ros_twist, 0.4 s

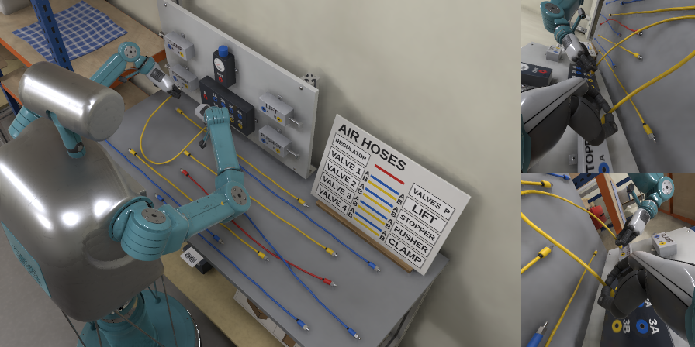R 575 128 107, 44 12 -89, 8 98 17, 0, tips 19 37 107, 20 54 108, 6 45 63. L 574 322 114, 44 0 -90, -8 100 -4, 0, tips 17 -37 106, 19 -54 108, 7 -44 65. Base. Camera -204 -852 1337, 46 44 -77, 69 -72 0

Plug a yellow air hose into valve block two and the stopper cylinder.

right_twist: {linear: {x: 0.006, y: 0.005, z: -0.005}, angular: {x: 0.00, y: 0.00, z: 0.00}}
right_gripper: {position: 0.000}
right_thumb: {thumb_x: 0.000, thumb_y: 0.000, thumb_z: 0.000}
right_index: {index_x: 0.000, index_y: 0.000, index_z: 0.000}
right_middle: {middle_x: 0.000, middle_y: 0.000, middle_z: 0.000}
left_twist: {linear: {x: 0.006, y: 0.002, z: -0.003}, angular: {x: 0.00, y: 0.00, z: 0.00}}
left_gripper: {position: 0.000}
left_thumb: {thumb_x: 0.000, thumb_y: 0.000, thumb_z: 0.000}
left_index: {index_x: 0.000, index_y: 0.000, index_z: 0.000}
left_middle: {middle_x: 0.000, middle_y: 0.000, middle_z: 0.000}
cmd_vel: {linear: {x: 0.000, y: 0.000}, angular: {z: 0.000}}
